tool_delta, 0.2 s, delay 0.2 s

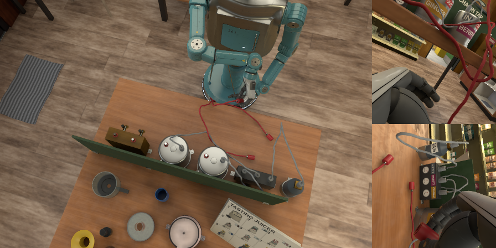R 209 1406 606, -52 84 -17, 31 0 -95, 17, tips 17 30 124, 22 63 125, 8 63 126. L 193 1743 749, -94 30 16, 17 0 98, 40, tips 15 -19 124, 21 -74 125, 4 -74 125. Base. Camera 2409, -5 94 32, 100 5 0

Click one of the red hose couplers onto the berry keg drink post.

R500500500500500500485t506550470i498467483m497480490 L491479532500499500501t500501500i500500500m500500500 B500500500
